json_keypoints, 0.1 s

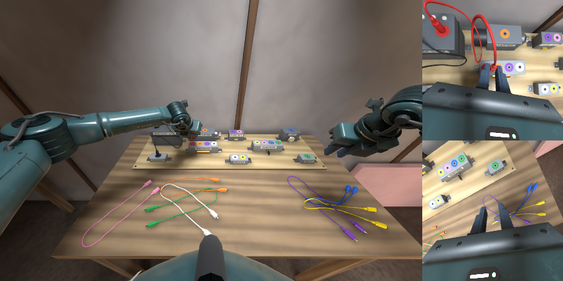R 436 -384 214, 41 -11 -91, -26 -97 0, 26. L 654 83 128, 57 -14 -81, -23 -97 0, 13. Base. Head 0 38. Camera 116 0 512, 79 0 -62, 0 -100 0
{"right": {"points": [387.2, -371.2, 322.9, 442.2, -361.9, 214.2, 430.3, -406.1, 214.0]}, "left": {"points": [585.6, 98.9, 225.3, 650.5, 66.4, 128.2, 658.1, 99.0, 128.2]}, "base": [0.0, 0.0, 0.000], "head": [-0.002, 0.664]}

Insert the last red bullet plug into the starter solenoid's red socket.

{"right": {"points": [387.2, -371.5, 323.1, 442.2, -362.1, 214.4, 430.3, -406.3, 214.2]}, "left": {"points": [581.6, 108.7, 205.2, 654.3, 78.3, 114.1, 659.5, 97.7, 114.1]}, "base": [0.0, -0.1, 0.000]}
